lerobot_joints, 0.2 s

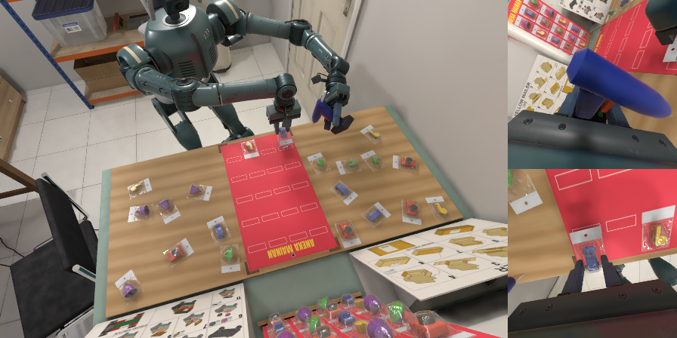R joints 102 -3 -101 52 -73 89 83, 545 37 902, -1 1 -100, -50 -87 -1, 31. L joints 83 36 -74 66 -62 40 -112, 694 112 987, 54 -75 -38, -48 9 -87, 44. Torso joints 271. Base. Camera 942 -451 1661, -40 33 -86, 70 71 -5
{"right_j1.pos": 102.5, "right_j2.pos": -2.6, "right_j3.pos": -100.6, "right_j4.pos": 52.2, "right_j5.pos": -72.5, "right_j6.pos": 88.8, "right_j7.pos": 83.3, "right_grip.pos": 28, "left_j1.pos": 83.4, "left_j2.pos": 35.7, "left_j3.pos": -73.7, "left_j4.pos": 66.1, "left_j5.pos": -61.6, "left_j6.pos": 39.9, "left_j7.pos": -111.5, "left_grip.pos": 40, "t1.pos": 271.1, "forward.pos": 0.0, "left.pos": 0.0, "turn_left.pos": 0.0}

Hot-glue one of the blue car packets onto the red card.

{"right_j1.pos": 100.6, "right_j2.pos": -2.3, "right_j3.pos": -101.5, "right_j4.pos": 52.8, "right_j5.pos": -73.6, "right_j6.pos": 86.7, "right_j7.pos": 83.4, "right_grip.pos": 27, "left_j1.pos": 83.5, "left_j2.pos": 35.8, "left_j3.pos": -73.8, "left_j4.pos": 66.2, "left_j5.pos": -61.6, "left_j6.pos": 39.9, "left_j7.pos": -111.4, "left_grip.pos": 37, "t1.pos": 271.2, "forward.pos": 0.0, "left.pos": 0.1, "turn_left.pos": 0.0}
